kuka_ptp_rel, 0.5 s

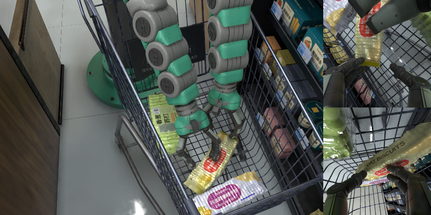R joints -28 31 2 9 -21 3 -52, 881 154 575, 61 21 -76, -15 98 14, 44, tips 0 -32 145, 12 29 146, -12 30 146. L joints 1 25 1 18 3 4 43, 787 241 561, 33 0 -94, -61 -76 -21, 56, tips 0 37 146, 12 -35 146, -12 -36 147. Camera 1199 -16 1307, -57 10 -82, 17 99 0

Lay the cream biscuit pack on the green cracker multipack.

R: PTP_REL {A1 2.40, A2 -0.19, A3 -1.42, A4 0.44, A5 -0.49, A6 -1.17, A7 -1.71}
R: GRIP(44.7)
L: PTP_REL {A1 -0.06, A2 0.07, A3 0.13, A4 -1.14, A5 0.52, A6 1.96, A7 -1.15}
L: GRIP(72.0)
L: SET_thumb({thumb_x 0.0, thumb_y 10.9, thumb_z -0.3})
L: SET_index({index_x 0.0, index_y -12.7, index_z 1.2})
L: SET_middle({middle_x 0.0, middle_y -10.4, middle_z 0.0})
